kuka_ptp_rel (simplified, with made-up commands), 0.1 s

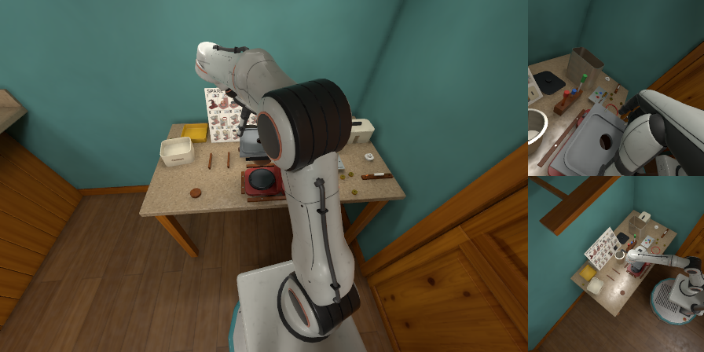R joints -14 20 83 -71 113 80, 613 0 314, 1 0 -100, -17 -99 0, 100, tips 21 -16 175, 21 149 176, 9 62 105, -14 58 95, -31 55 85. Torso joints 474. Base. Camera 16 138 785, 62 -15 -77, -24 -97 0

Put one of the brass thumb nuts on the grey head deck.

PTP_REL {A1 0.39, A2 -0.75, A3 0.90, A4 0.22, A5 -1.16, A6 -0.47}
GRIP(82.9)
SET_thumb({thumb_x 0.0, thumb_y 6.0, thumb_z 0.0})
SET_index({index_x 0.0, index_y -6.0, index_z 0.0})
